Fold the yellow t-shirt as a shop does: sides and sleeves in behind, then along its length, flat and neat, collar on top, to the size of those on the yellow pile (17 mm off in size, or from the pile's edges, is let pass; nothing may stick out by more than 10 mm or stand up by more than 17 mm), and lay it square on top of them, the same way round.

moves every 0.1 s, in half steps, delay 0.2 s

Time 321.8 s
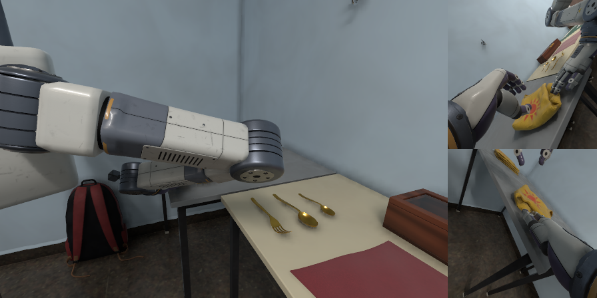C518 R458604413511595528536470589030t556604575i527644597m504653602r482645598l461623585e516539345 L445567452565575490430564531035t515478624i521428626m504428625r487428622l473425609e322520482

R504500511
R503500510
R502500507
R502500504
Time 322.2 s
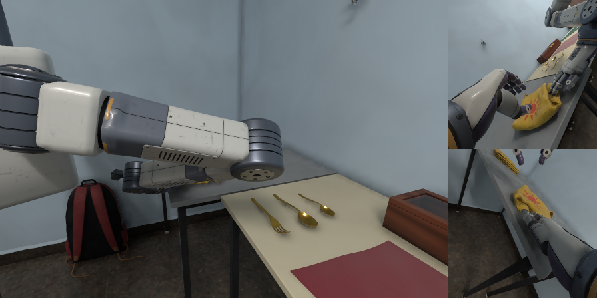C518 R459604415511595528536470589030t556604575i527644597m504653602r482645598l460623585e516538346 L445567452565575490430564531035t515478624i521428626m504428625r487428622l473425609e322520482

hold
hold
R498496493
R494494485
R492494481e501500496
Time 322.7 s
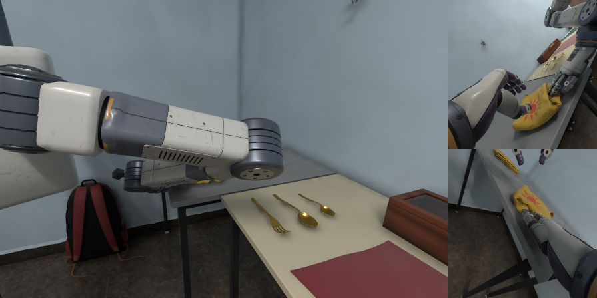C518 R459604416511595528536470589030t556604575i527644597m504653602r482645598l460623585e516538346 L445567452565575490430564531035t515478624i521428626m504428625r487428622l473425609e322520482

R493494480e500498497
R493498482
R494504485
R496504489
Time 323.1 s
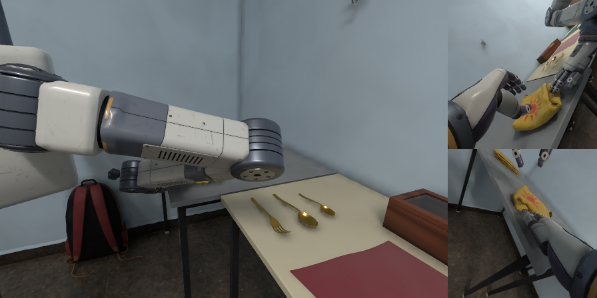C518 R457603412511595528536470589030t556604575i527644597m504653602r482645598l460623585e516538345 L445567452565575490430564531035t515478624i521428626m504428625r487428622l473425609e322520482

hold
hold
hold
Ri499497504r501497503l501497504
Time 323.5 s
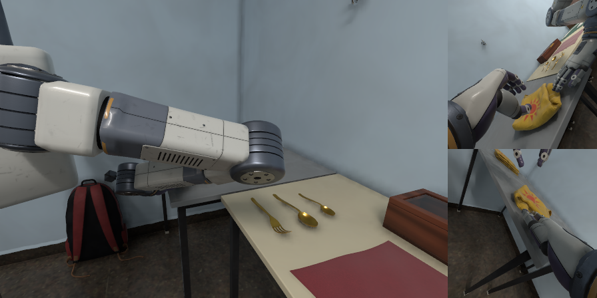C518 R457603410511595528536470589030t556604575i527644597m504653602r482645598l461623585e516539344 L445567452565575490430564531035t515478624i521428626m504428625r487428622l473425609e322520482

hold
hold
Ri500499500
Ri500501499
Ri500500499
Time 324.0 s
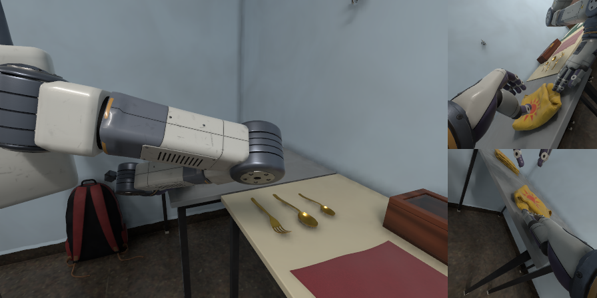C518 R457603410511595528536470589028t556604575i526641601m504653602r483642600l461620589e516539344 L445567452565575490430564531035t515478624i521428626m504428625r487428622l473425609e322520482

hold
Ri500499501
hold
hold
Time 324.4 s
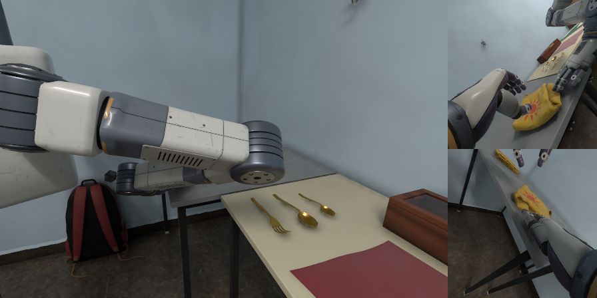C518 R457603410511595528536470589028t556604575i526641600m504653602r483642600l461620589e516539344 L445567452565575490430564531035t515478624i521428626m504428625r487428622l473425609e322520482

R501502506
R503504510
R504506508
R503508502
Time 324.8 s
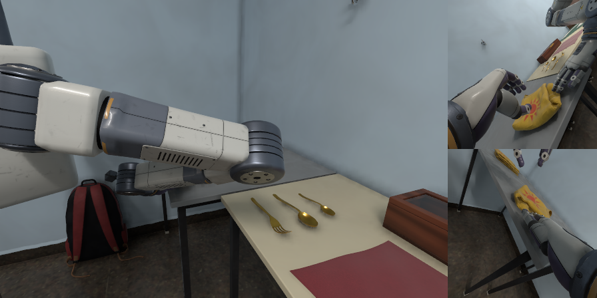C518 R457604411511595528536470589028t556604575i526641600m504653602r483642600l461620589e516539344 L445567452565575490430564531035t515478624i521428626m504428625r487428622l473425609e322520482

R502506501
R502504501
hold
hold
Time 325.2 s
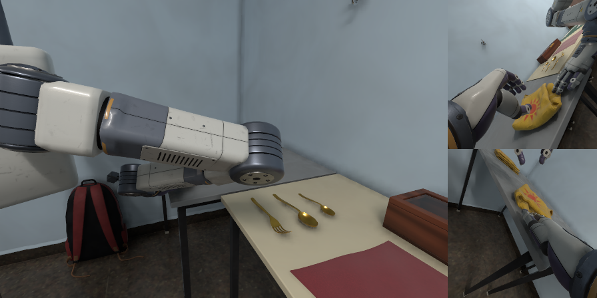C518 R457605412511595528536470589028t556604575i526641600m504653602r483642600l461620589e516540344 L445567452565575490430564531035t515478624i521428626m504428625r487428622l473425609e322520482

hold
R500500503
R501500506
R502500507
R504500508
R504500508
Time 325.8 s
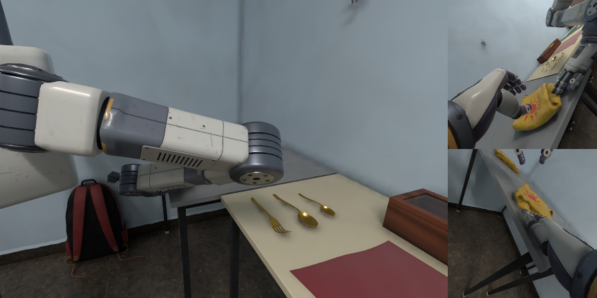C518 R458605413511595528536470589029t556604575i526641600m504653602r483642600l461620589e516539345 L445567452565575490430564531035t515478624i521428626m504428625r487428622l473425609e322520482

R502500507
R502500507
R504500508e500494507
R504500508e500494507
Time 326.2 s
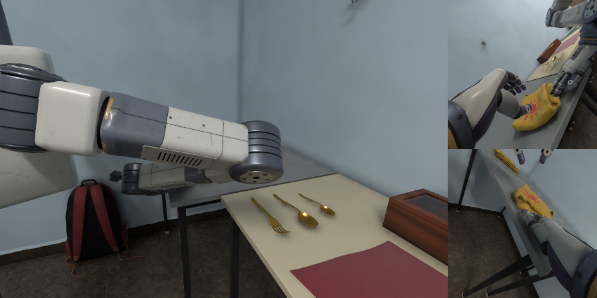C518 R458605414511595528536470589029t556604575i526641600m504653602r483642600l461620589e516539345 L445567452565575490430564531035t515478624i521428626m504428625r487428622l473425609e322520482

R504500508e499496504
R503500510e499496504
R501500508
R502500507
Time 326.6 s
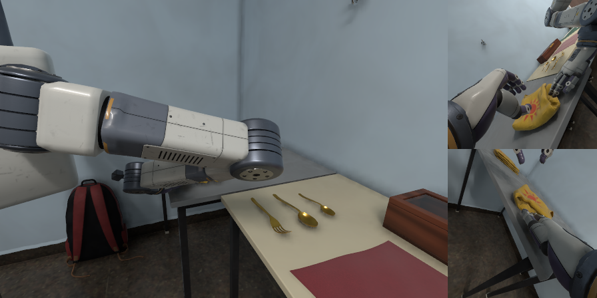C518 R459605416511595528536470589029t556604575i526641600m504653602r483642600l461620589e516538346 L445567452565575490430564531035t515478624i521428626m504428625r487428622l473425609e322520482

R502500507
R504500505
hold
hold
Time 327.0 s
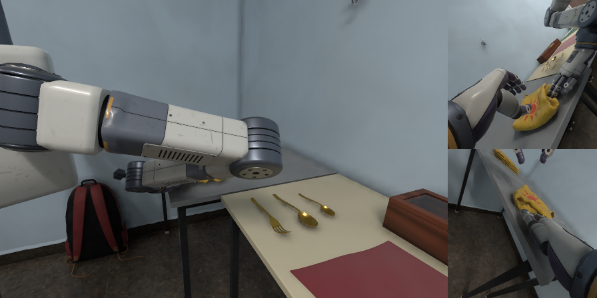C518 R459605418511595528536470589029t556604575i526641600m504653602r483642600l461620589e516538347 L445567452565575490430564531035t515478624i521428626m504428625r487428622l473425609e322520482

hold
R498496499
R498492496
R498488493
R497486490
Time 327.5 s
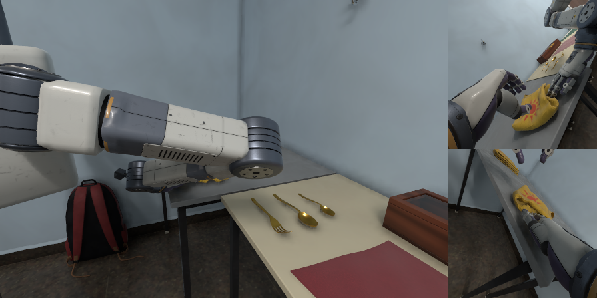C518 R459604417511595528536470589029t556604575i526641600m504653602r483642600l461620589e516537347 L445567452565575490430564531035t515478624i521428626m504428625r487428622l473425609e322520482

R498486483
R501486476
R511488468e509486472
R520492467e513480462
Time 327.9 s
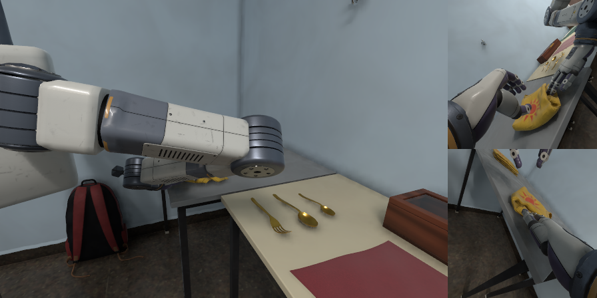C518 R459601415511595528536470589029t556604575i526641600m504653602r483642600l461620589e517536344 L445567452565575490430564531035t515478624i521428626m504428625r487428622l473425609e322520482

R529496469
R535500471e512490431
R537504478e506502426
R531508486
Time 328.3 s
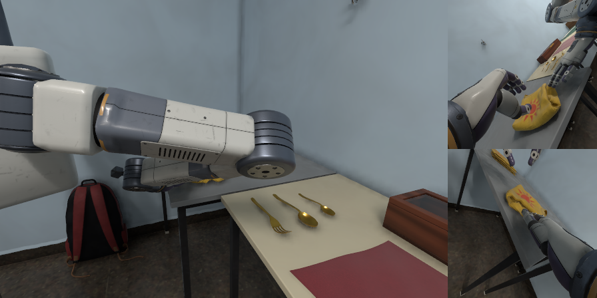C518 R464600408511595528535470589029t556604575i526641600m504653602r483642600l461620589e519533333 L445567452565575490430564531035t515478624i521428626m504428625r487428622l473425609e322520482

R518506493
hold
R500500500
hold
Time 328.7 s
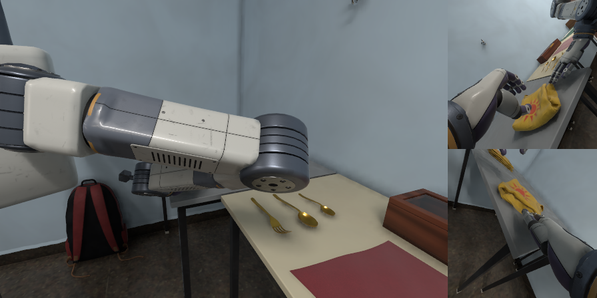C518 R469601405511595528536470589029t556604575i526641600m504653602r483642600l461620589e520533326 L446567452565575490430564531035t515478624i521428626m504428625r487428622l473425609e322520482

R502502501
R507508508
R511512516
R510514517
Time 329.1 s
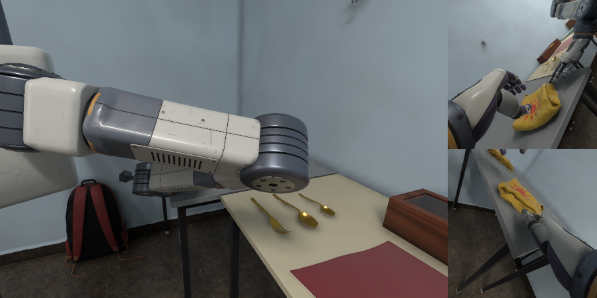C518 R470602406511595528536470589029t556604575i526641600m504653602r483642600l461620589e520533326 L445567452565575490430564531035t515478624i521428626m504428625r487428622l473425609e322520482

R506514515
R503512510
R501508506
R502504504
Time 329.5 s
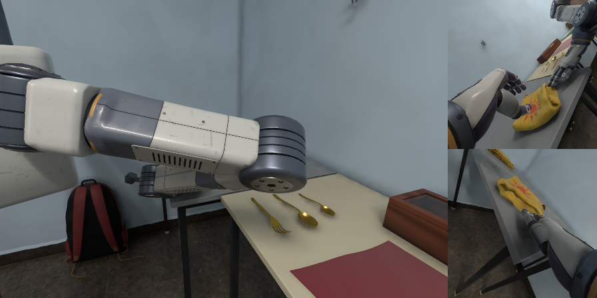C518 R471605409511595528536470589029t556604575i526641600m504653602r483642600l461620589e519534327 L445567452565575490430564531035t515478624i521428626m504428625r487428622l473425609e322520482

R504500505
R504500508
R503500510
R504500508
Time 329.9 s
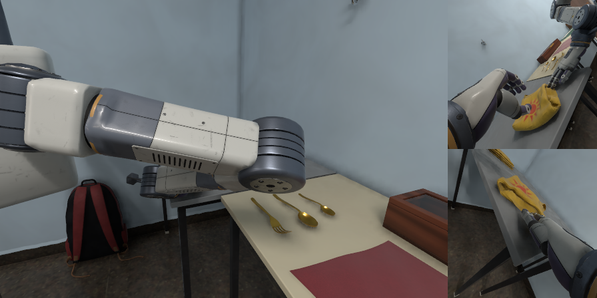C518 R472605410511595528536470589029t556604575i526641600m504653602r483642600l461620589e519534328 L445567452565575490430564531035t515478624i521428626m504428625r487428622l473425609e322520482

R504500508
R504500508
R501500508
R501500508e500494513
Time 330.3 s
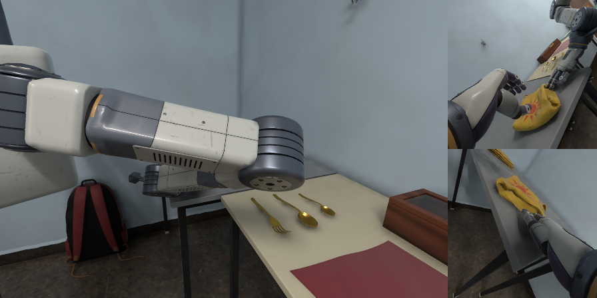C518 R472605412511595528536470589029t556604575i526641600m504653602r483642600l461620589e519534329 L445567452565575490430564531035t515478624i521428626m504428625r487428622l473425609e322520482

R504500508
R504500508
R504500508
R504500508
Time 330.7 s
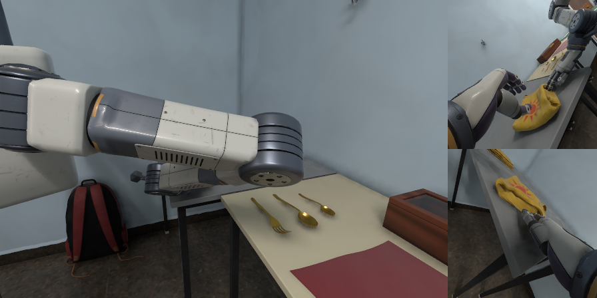C518 R473605413511595528535470589029t556604575i526641600m504653602r483642600l461620589e519533331 L445567452565575490430564531035t515478624i521428626m504428625r487428622l473425609e322520482

R504500508
hold
hold
hold
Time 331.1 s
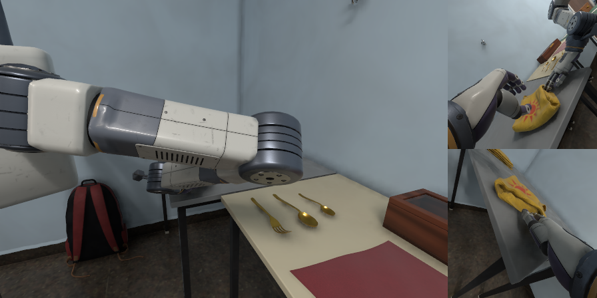C518 R474605415511595528536470589029t556604575i526641600m504653602r483642600l461620589e519533331 L445567452565575490430564531035t515478624i521428626m504428625r487428622l473425609e322520482

R500496500
R500492497
R496490492
R492490487
R490490480
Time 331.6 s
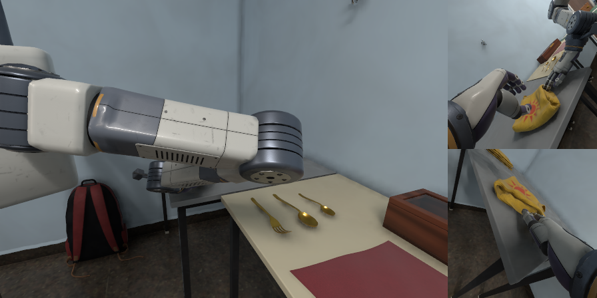C518 R473604414511595528536470589029t556604575i526641600m504653602r483642600l461620589e520533331 L445567452565575490430564531035t515478624i521428626m504428625r487428622l473425609e322520482

R485492474
R472490474e500504500
R460488480e497510518
R448488489e492520537
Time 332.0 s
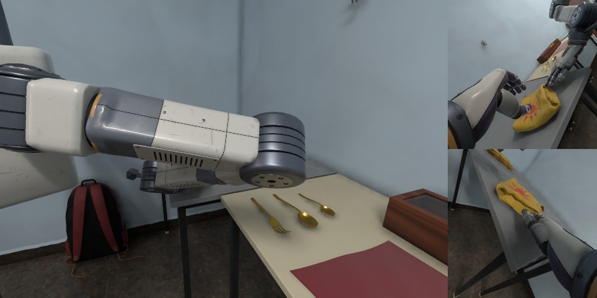C518 R470601409511595528536470589029t556604575i526641600m504653602r483642600l461620589e520533329 L446567452565575490430564531035t515478624i521428626m504428625r487428622l473425609e322520482

R441490498e487530553
R438494509e482538564
R441498515e477536570
R447500517e473534565
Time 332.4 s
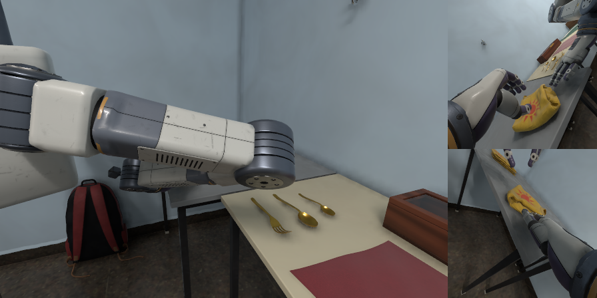C518 R458599409511595528536470588029t556604575i526641600m504653602r483642600l461620589e517539339 L445567452565575490430564531035t515478624i521428626m504428625r487428622l473425609e322520482

R457500517e476528552
R474502511e484516531
hold
hold
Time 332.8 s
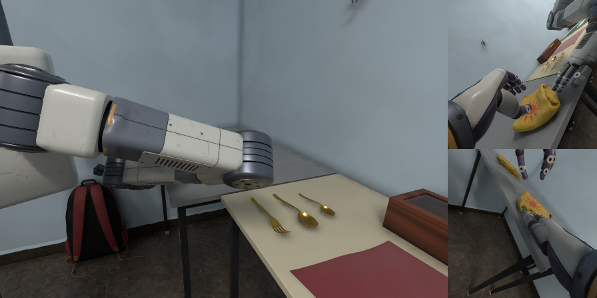C518 R448599412511595528536470589029t556604575i526641600m504653602r483642600l461620589e512545350 L445567452565575490430564531035t515478624i521428626m504428625r487428622l473425609e322520482

hold
R508506509
R516514519
R517518520
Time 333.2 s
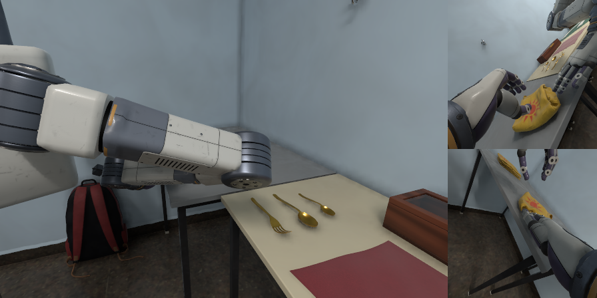C518 R449600412511595528536470589029t556604575i526641600m504653602r483642600l461620589e512545350 L445567452565575490430564531035t515478624i521428626m504428625r487428622l473425609e322520482

R514520518
R510516513
R506512509
R502508507
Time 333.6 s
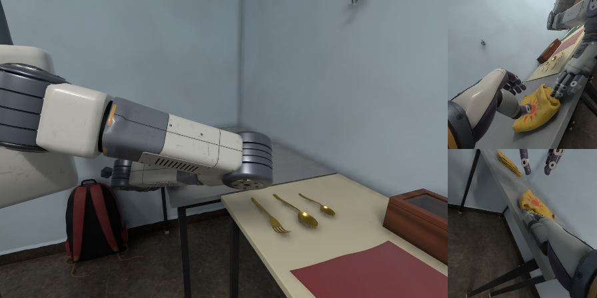C518 R452604416511595528536470589029t556604575i526641600m504653602r483642600l461620589e513545349 L446567452565575490430564531035t515478624i521428626m504428625r487428622l473425609e322520482

R502506504e497498508
R502502504
R501500506
R502500507
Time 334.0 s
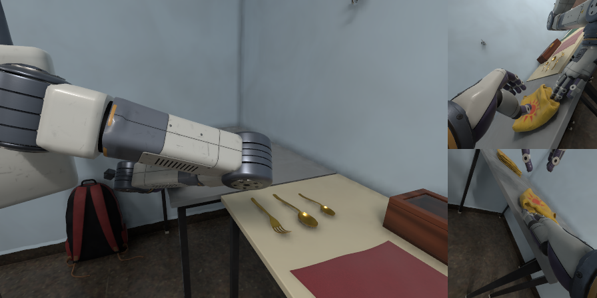C518 R453605417511595528535470589029t556604575i526641600m504653602r483642600l461620589e512545349 L445567452565575490430564531035t515478624i521428626m504428625r487428622l473425609e322520482

R502500507
R502500507
R502500507
R504500508
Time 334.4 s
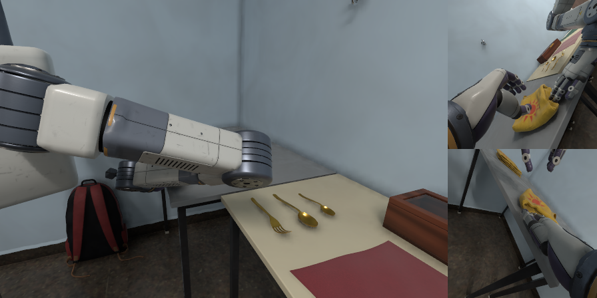C518 R453605419511595528536470589029t556604575i526641600m504653602r483642600l461620589e512544350 L445567452565575490430564531035t515478624i521428626m504428625r487428622l473425609e322520482

R504500508
R502500507
R502500507
R504500508
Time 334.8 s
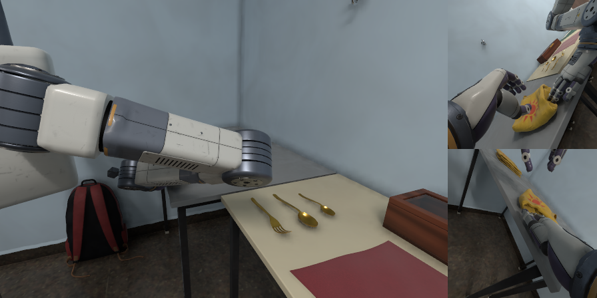C518 R454605420511595528536470589029t556604575i526641600m504653602r483642600l461620589e512544350 L445567452565575490430564531035t515478624i521428626m504428625r487428622l473425609e322520482

R504500508
hold
hold
hold
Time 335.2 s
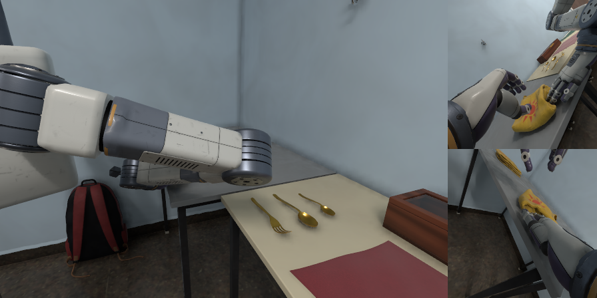C518 R454605422511595528536470589029t556604575i526641600m504653602r483642600l461620589e512544351 L445567452565575490430564531035t515478624i521428626m504428625r487428622l473425609e322520482

R498496499
R498492499
R498488493
R495488486
R494486475e504494495
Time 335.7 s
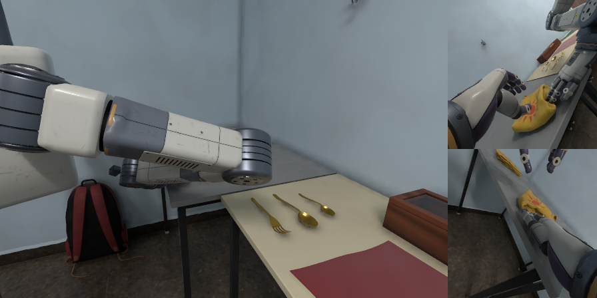C518 R454604421511595528536470589029t556604575i526641600m504653602r483642600l461620589e513543351 L445567452565575490430564531035t515478624i521428626m504428625r487428622l473425609e322520482

R496484469e506492489
R501480466e510492477
R509480464e512486471
R515484476499504502500
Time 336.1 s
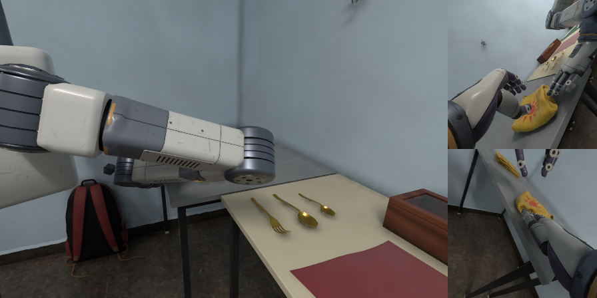C518 R453600416511595528536470588029t556604575i526641600m504653602r483642600l461620589e513542349 L445567452565575490430564531035t515478624i521428626m504428625r487428622l473425609e322520482

R518486489498506503500
R524484495496508502500
R527482498496508502500
R530478497495510504500
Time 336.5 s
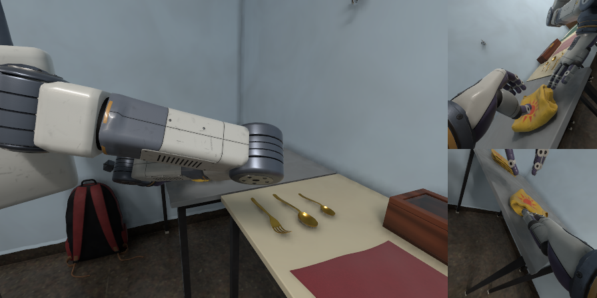C518 R457597412511596527539471588029t556604575i526641600m504653602r483642600l461620589e516539344 L445567452565575490430564531035t515478624i521428626m504428625r487428622l473425609e322520482

R531476499494510505500
R536474499494512505500e510464483
R536472499495512504500
R537468501495512504500
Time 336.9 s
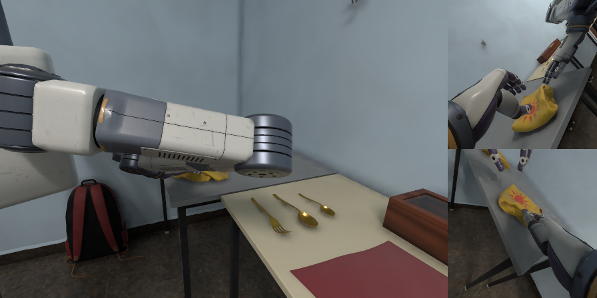C518 R464591411509597521547477585029t556604575i526641600m504653602r483642600l461620589e519532338 L446567452565575490430564531035t515478624i521428626m504428625r487428622l473425609e322520482

R537466501492514504500
R539464505492514504500
R540464507494514505500
R540462507494514505500
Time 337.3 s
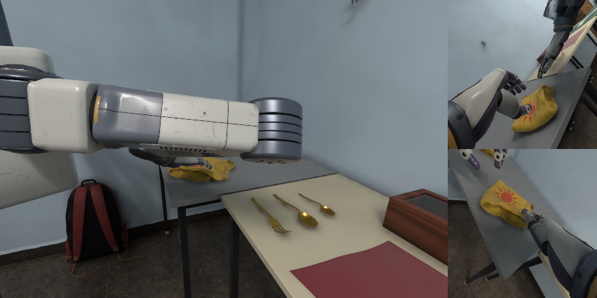C518 R472584411508598515556483581029t556604575i526641600m504653602r483642600l461620589e520525334 L445567452565575490430564531035t515478624i521428626m504428625r487428622l473425609e322520482

R538460506494514505500e502458491
R537458508492514504500e504460491
R536458509492512504500e499464492
R534458511494512505500
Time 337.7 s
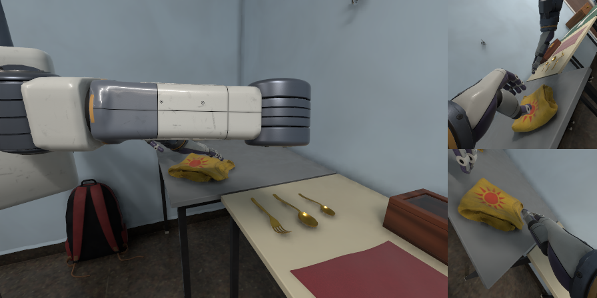C518 R479577412506599511564488576029t556604575i526641600m504653602r483642600l461620589e521519332 L445567452565575490430564531035t515478624i521428626m504428625r487428622l473425609e322520482

R533458513495514504500
R530460513495512504500
R529460515495510504500
R528462513495510504500
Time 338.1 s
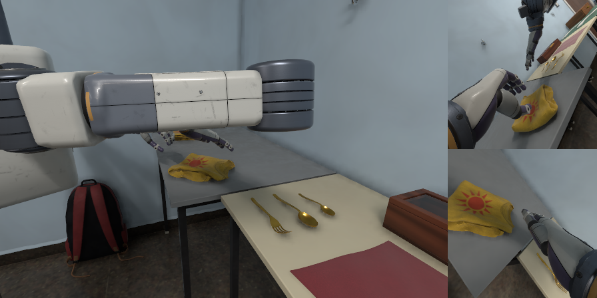C518 R487567415503600505572495570029t556604575i526641600m504653602r483642600l461620589e521511331 L446567452565575490430564531035t515478624i521428626m504428625r487428622l473425609e322520482

R524466511495510504500
R522470511496508502500
R517474510496506502500
R508486506499504502500
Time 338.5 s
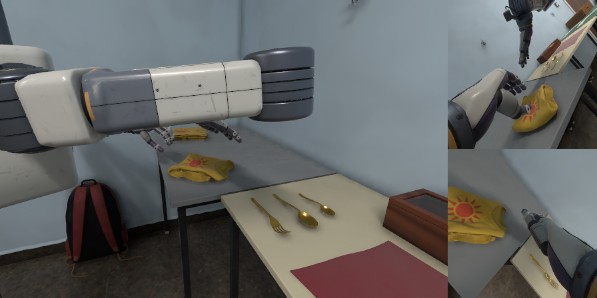C518 R493559417500600501576499564029t556604575i526641600m504653602r483642600l461620589e521507331 L445567452565575490430564531035t515478624i521428626m504428625r487428622l473425609e322520482

R503496502500502500500
R501500498
hold
hold
hold
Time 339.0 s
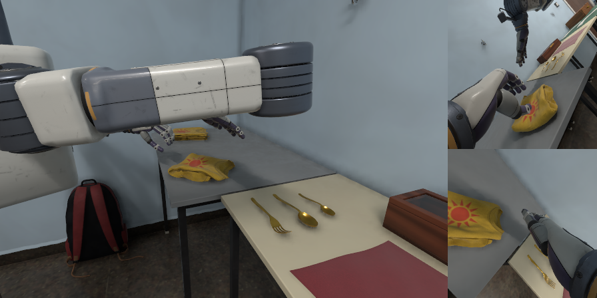C518 R494558418500600500578500563029t556604575i526641600m504653602r483642600l461620589e521507332 L445567452565575490430564531035t515478624i521428626m504428625r487428622l473425609e322520482

Lt504498500i500496500m500499500
Lt527486498i501477499m500487503r500495501l500499500
Lt548465486i503455492m500459501r499475501l497491499
Lt548446469i505439475m500441492r497453494l493477495
Lt523437457i504452474m500439479r496441481l489461484
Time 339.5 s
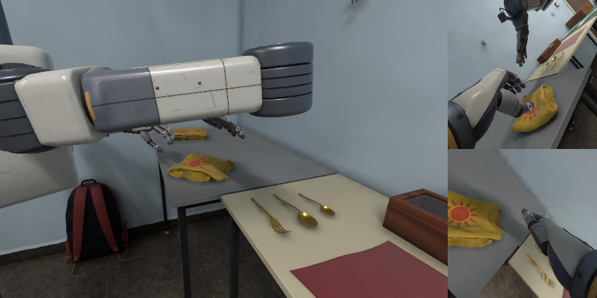C518 R494558418500600500578500563029t556604575i526641600m504653602r483642600l461620589e521507332 L445567452565575490430564531042t541466623i522406625m504413629r487420623l472423609e322520482

Lt496448460i503476482m500463481r497454476l491463479
Lt485469477i501492492r498475482
Lt489488491i501496496m500490490r499489490l498490490
Lt494496498l499496495
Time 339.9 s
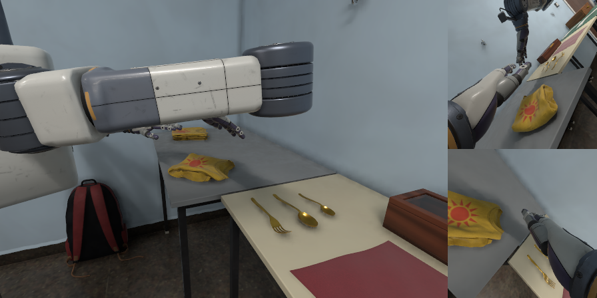C518 R494558418500600500578500563029t556604575i526641600m504653602r483642600l461620589e521507332 L445567452565575490430564531031t565404579i526360601m504355610r483362604l462384592e322520482

L507504498
L520510497500500503500t498499500i500499499
L531518496499500504500i500499498
L538522493499500504500
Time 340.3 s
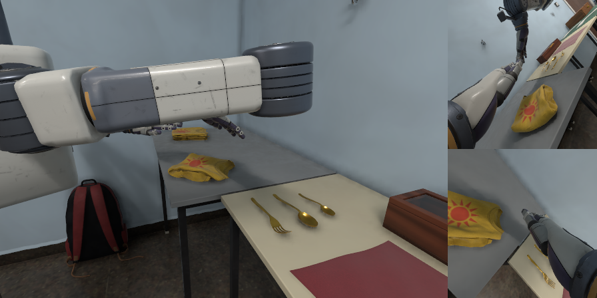C518 R494557418500600500578500563029t556604575i526641600m504653602r483642600l461620589e521507332 L447568452564576490430564531030t556396574i527356597m504347602r482355598l460377585e324522483

L539526492498500506500
L540528493498500506500i500499498
L542528494498500506500
L543530493498500506500
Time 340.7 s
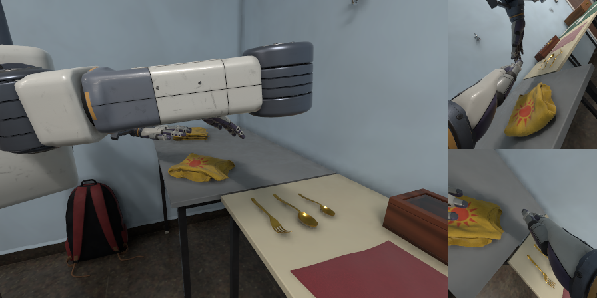C518 R494558418500600500578500563029t556604575i526641600m504653602r483642600l461620589e521507332 L454573450561578489427561531029t556396574i527358599m504347602r482355598l460377585e330528484

L542532491500500507500i500498497
L539534492500500507500
L538534493498500509500
L534534495497500508500
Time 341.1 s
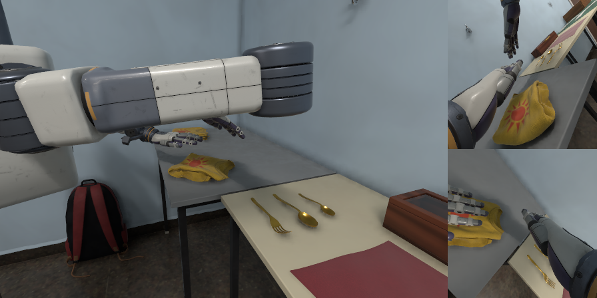C518 R494558418500600500578500563029t556604575i526641600m504653602r483642600l461620589e521507332 L464581448556582488424557530028t556396574i526359600m504347602r482355598l460377585e343538486

L532532494498500506500
L526532495500500507500
L524530495500500507500
L521530496498500506500
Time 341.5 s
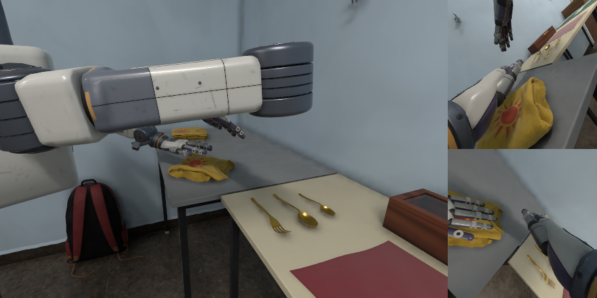C518 R494558418500600500578500563029t556604575i526641600m504653602r483642600l461620589e521507332 L471587447552584486421554530028t556396574i526359600m504347602r482355598l460377585e350540486

L516528495498500506500
L512526497498500506500e520512497
Re500494500 L511522498498500506500e517510498
L507518498499500504500e514504498
